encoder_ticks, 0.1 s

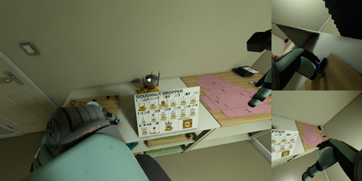R joints 137 46 -92 107 -110 92 -118, 405 11 482, 0 0 -100, 100 0 0, 81, tips 13 -10 103, 18 89 104, 3 90 105. L joints -40 18 38 116 104 -96 -46, 118 438 25, -2 0 -100, -79 61 1, 29, tips 13 -18 105, 18 -60 105, 3 -60 106. Torso joints 320. Base. Head 52 41. Camera 70 68 654, 42 59 -69, 79 -61 -4
3605,2566,1007,3264,798,3092,708,81,13,-10,103,18,89,104,3,90,105,1592,2251,2478,3363,3228,961,1527,29,13,-18,105,18,-60,105,3,-60,106,320,0,0,2048,2641,2520

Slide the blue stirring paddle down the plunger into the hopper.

3605,2566,1007,3263,798,3092,708,81,13,-10,103,18,89,104,3,90,105,1592,2251,2478,3364,3228,960,1528,22,13,-25,105,18,-55,105,3,-54,106,320,0,0,2048,2641,2519
